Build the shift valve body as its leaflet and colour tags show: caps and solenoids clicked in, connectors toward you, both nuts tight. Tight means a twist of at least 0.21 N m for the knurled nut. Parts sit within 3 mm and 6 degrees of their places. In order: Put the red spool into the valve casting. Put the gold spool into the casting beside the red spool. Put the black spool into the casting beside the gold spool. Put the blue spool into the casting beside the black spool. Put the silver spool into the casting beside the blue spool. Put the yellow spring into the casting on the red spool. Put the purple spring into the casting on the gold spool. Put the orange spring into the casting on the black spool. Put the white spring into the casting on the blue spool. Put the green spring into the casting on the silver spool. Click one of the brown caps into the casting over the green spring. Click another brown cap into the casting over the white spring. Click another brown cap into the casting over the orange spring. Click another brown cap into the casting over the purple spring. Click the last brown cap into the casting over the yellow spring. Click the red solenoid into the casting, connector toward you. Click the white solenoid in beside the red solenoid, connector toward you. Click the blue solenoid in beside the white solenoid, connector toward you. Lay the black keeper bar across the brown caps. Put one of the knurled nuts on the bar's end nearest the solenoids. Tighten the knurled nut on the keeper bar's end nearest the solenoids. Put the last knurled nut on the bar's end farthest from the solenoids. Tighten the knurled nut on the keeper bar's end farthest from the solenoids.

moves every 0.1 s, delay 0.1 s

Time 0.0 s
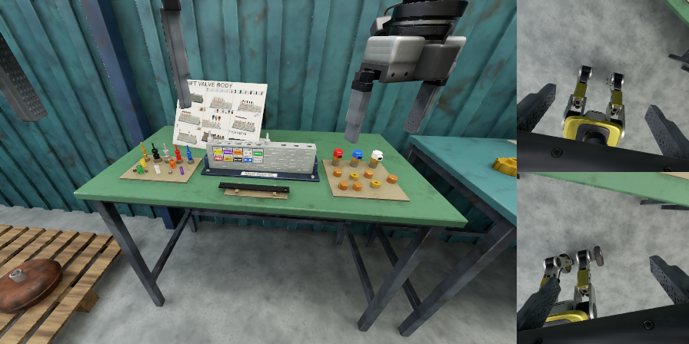C533 R549531329500600500595500532110e604494287 L467512299500600500595500532110e412490265 E482534

hold
B503500498
B511500494
B523500489
B534500484
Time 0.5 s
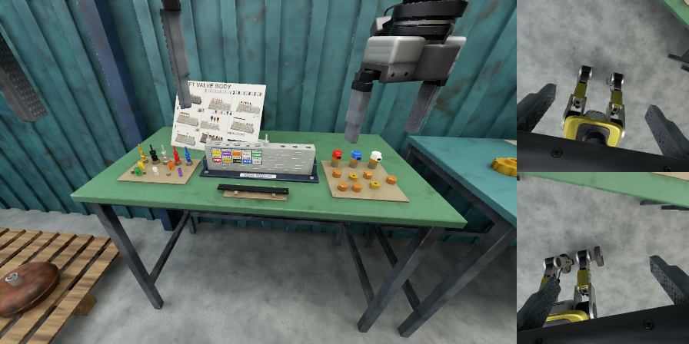C533 R548530329500600500595500532110e604494287 L467512299500600500595500532110e412490264 E482533

B544499478
B552498474
B559498471
B563498469
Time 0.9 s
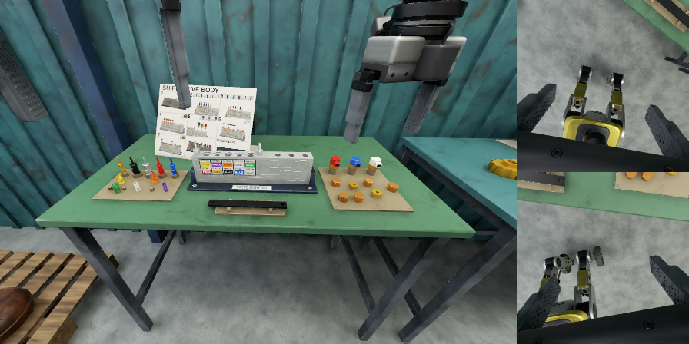C533 R548530329500600500595500532110e605494285 L467512299500600500595500532110e412490262 E482534

B566498467
R501500500 B567498466
B565498467
B562498469
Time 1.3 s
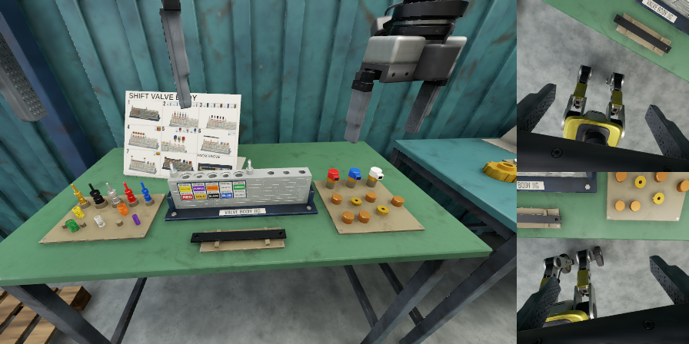C533 R549531329500600500595500532110e605494285 L467512299500600500595500532110e412490261 E482534

B556499472
B550499475
B541499479
B531499484
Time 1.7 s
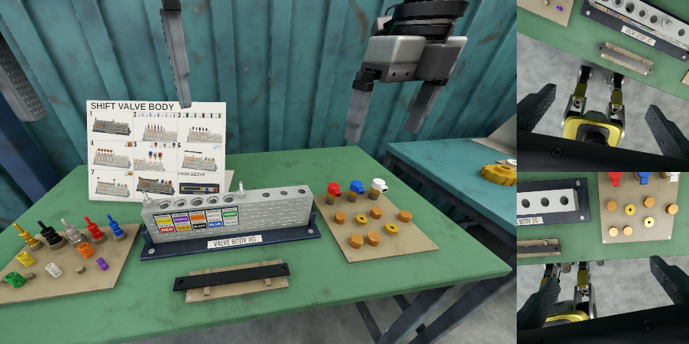C533 R549531329500600500595500532110e605494285 L467512299500600500595500532110e412490262 E482534

R500500499 B520500489
B509500495
hold
hold
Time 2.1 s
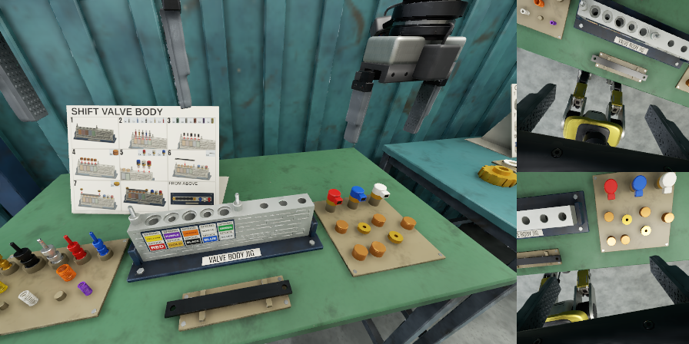C533 R549531329500600500595500532110e605494287 L467512299500600500595500532110e412490265 E482534

hold
hold
hold
R500496500e500496500 L500496500e500496500
